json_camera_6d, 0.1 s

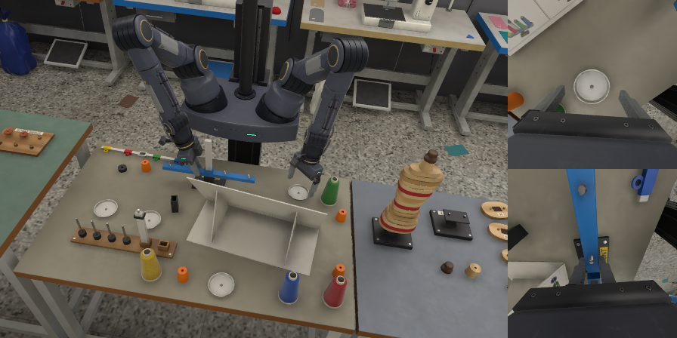R -209 3 1455, 24 72 65, 15 -69 71, 24. L 175 59 1459, -17 75 63, -60 -59 54, 104. Base. Camera 1099, 6 -71 -70
{"right": {"position": [-0.209, 0.003, 1.455], "rotation": [-0.959, 0.076, 0.275, 0.150, -0.685, 0.713], "gripper": 0.024}, "left": {"position": [0.175, 0.059, 1.459], "rotation": [-0.785, 0.282, -0.552, -0.595, -0.592, 0.544], "gripper": 0.104}, "base": [0.000, 0.000, 0.000]}

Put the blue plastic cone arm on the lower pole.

{"right": {"position": [-0.209, 0.003, 1.455], "rotation": [-0.959, 0.076, 0.275, 0.150, -0.685, 0.713], "gripper": 0.000}, "left": {"position": [0.175, 0.061, 1.461], "rotation": [-0.785, 0.282, -0.552, -0.595, -0.592, 0.543], "gripper": 0.104}, "base": [0.000, 0.000, 0.000]}
